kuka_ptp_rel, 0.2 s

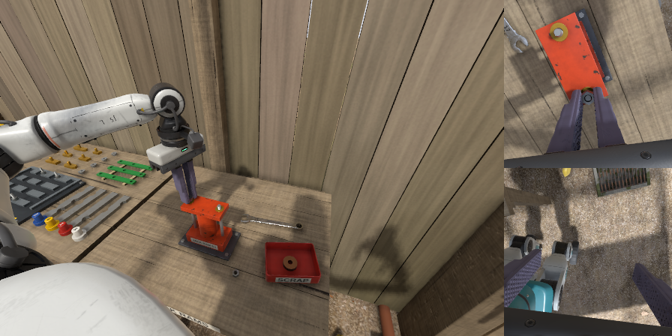R joints 128 63 -84 119 -53 115 -114, 300 -270 362, 0 0 -100, 0 -100 0, 128. L joints 36 90 -27 111 -86 98 117, 351 458 171, -1 -1 -100, -100 -10 1, 16. Torso joints 379. Base. Camera 138 56 546, 64 53 -56, 64 -77 0

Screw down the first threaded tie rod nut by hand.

L: PTP_REL {A1 -0.28, A2 0.12, A3 0.20, A4 0.07, A5 0.05, A6 -0.15, A7 -24.66}
L: GRIP(0.0)
